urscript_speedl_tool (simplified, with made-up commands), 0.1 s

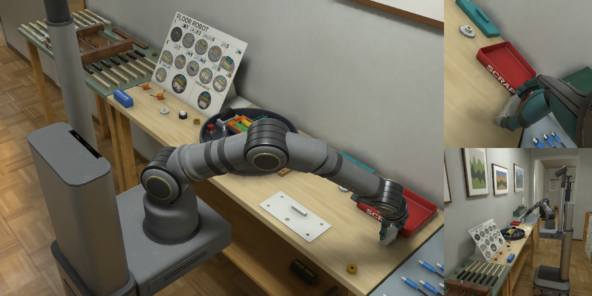R 446 883 855, 0 100 0, 76 0 65, 50, tips 13 5 105, 18 67 105, 4 68 105. Base. Camera 922, 0 59 81, 100 -1 0

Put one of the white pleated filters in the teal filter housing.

speedl(in_tool([0.000, 0.000, -0.040, 0.00, 0.00, 0.00]), a=5)
rq_move(150)
set_thumb([0.010, 0.022, -0.010])
set_index([0.000, -0.017, -0.010])
set_middle([0.001, -0.011, -0.010])
set_base([0.000, 0.000, 0.00])
